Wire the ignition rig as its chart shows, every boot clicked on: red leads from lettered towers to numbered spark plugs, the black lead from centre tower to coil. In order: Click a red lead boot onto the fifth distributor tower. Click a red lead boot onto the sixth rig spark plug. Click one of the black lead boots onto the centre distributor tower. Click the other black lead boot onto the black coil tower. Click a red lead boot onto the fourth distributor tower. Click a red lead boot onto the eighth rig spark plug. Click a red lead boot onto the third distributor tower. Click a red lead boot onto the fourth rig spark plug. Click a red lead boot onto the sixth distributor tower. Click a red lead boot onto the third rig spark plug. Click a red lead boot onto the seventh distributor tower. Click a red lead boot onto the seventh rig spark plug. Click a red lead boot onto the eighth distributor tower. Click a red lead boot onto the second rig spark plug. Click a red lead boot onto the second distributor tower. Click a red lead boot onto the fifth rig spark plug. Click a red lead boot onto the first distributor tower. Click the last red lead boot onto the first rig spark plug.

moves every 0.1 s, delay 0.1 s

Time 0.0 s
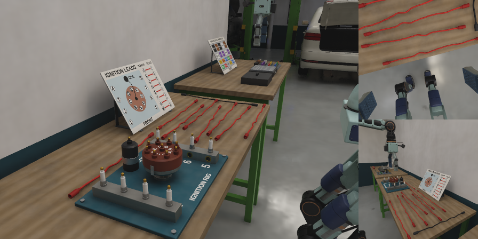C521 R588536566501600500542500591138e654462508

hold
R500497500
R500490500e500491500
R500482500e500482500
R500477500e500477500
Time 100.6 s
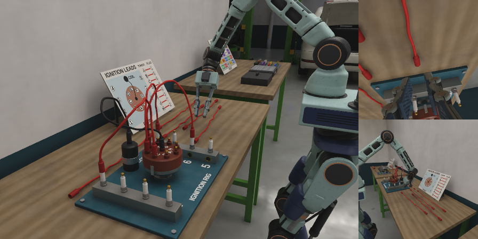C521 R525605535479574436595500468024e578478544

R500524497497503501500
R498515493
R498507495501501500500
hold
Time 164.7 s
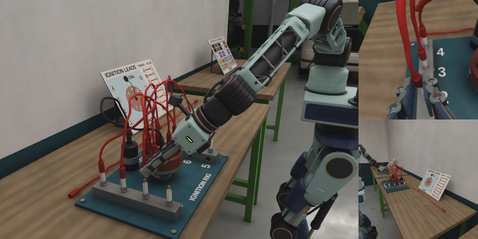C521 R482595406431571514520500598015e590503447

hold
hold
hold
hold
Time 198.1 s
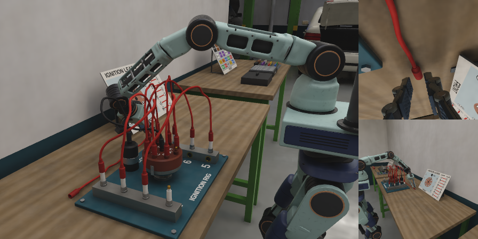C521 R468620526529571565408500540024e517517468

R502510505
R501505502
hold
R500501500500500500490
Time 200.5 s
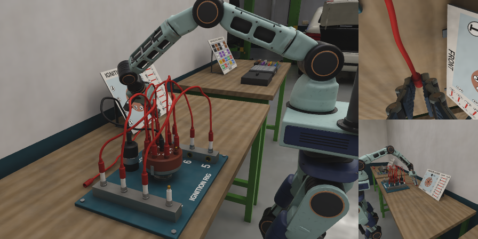C521 R475604542528577558410500543015e524499480

R520478545490507505500
R515487534492506504500
R510493522496504503500
R504498510
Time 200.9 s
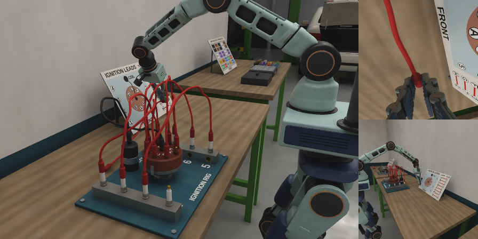C521 R484594561527586543415500552015e533492495

R501499502500500500500
hold
R500500500
hold
B500498500
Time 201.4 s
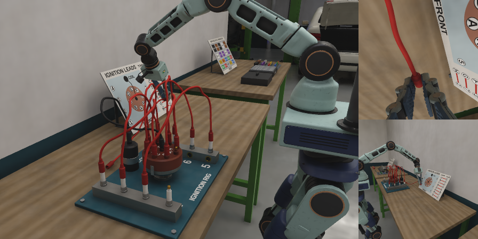C521 R485594563527587542415500553015e534491497

B499494500
B498488500
B497483500
B496479500
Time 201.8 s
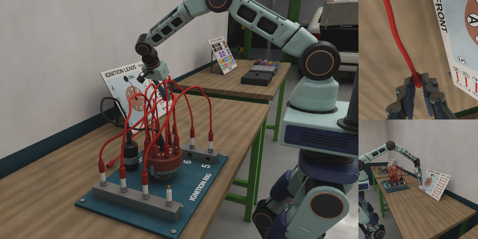C521 R486594565527586542415500553015e536491499

B495475500
B495471500
B495468500
B494466500
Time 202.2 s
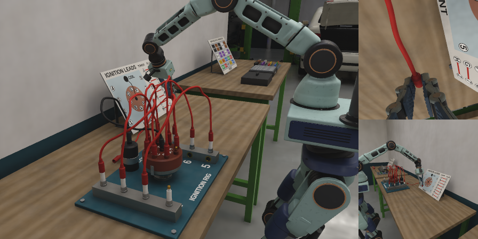C521 R492594574527587542415500553015e542491508

B494464500
B494464500
B494462500
B493463500
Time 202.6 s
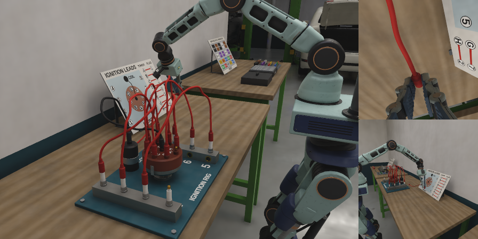C521 R501594587527587542415500553015e551491521

B493464500
B494466500
B495468500
B495470500
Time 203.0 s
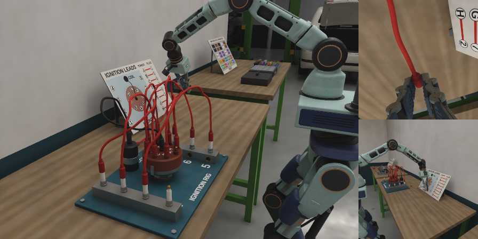C521 R510594600527587542415500553015e560491534

B495474500
B496478500
B497482500
B498486500
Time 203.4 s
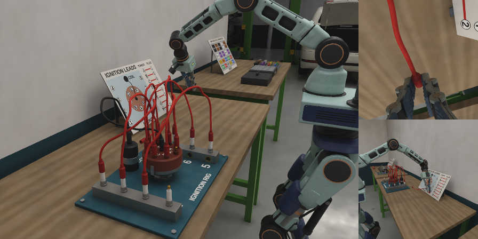C521 R517594610527587542415500553015e567491543

B499492500
B500497500
hold
hold
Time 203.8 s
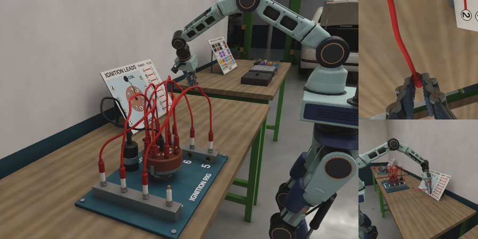C521 R519594613527587542415500553015e569491547

hold
R505498501499501501500
R511494501498502502500
R523487503496505503500
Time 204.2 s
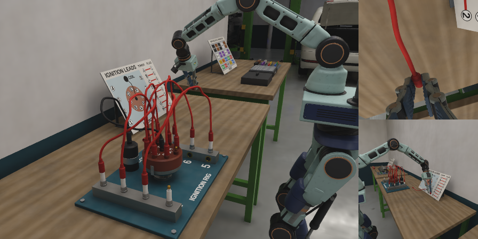C521 R520593613527587542416500554015e569490547

R536482503493507504500
R548477503491510506500
R555473502490512507500
R558471497490514508500
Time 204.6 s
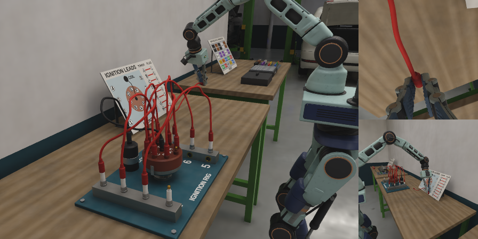C521 R534586614524592532421499562015e581478549

R559471493490516508500
R557473484491518508500
R552476475493519507500
R541482461495520505500
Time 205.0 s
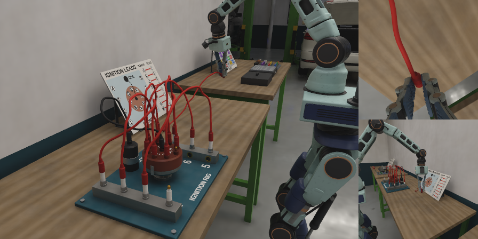C521 R559574611517597515438499578015e603461548

R531488449496521502500
R515496440498520499500
R502502436499518497500
R492507434500516496500
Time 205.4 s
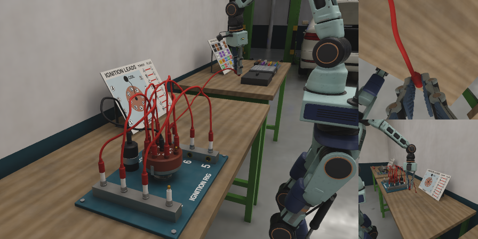C521 R572569591514599507463499593015e616452535

R486510436500514495500
R482511436500512495500
R480511437499511496500
R480510437499511497500
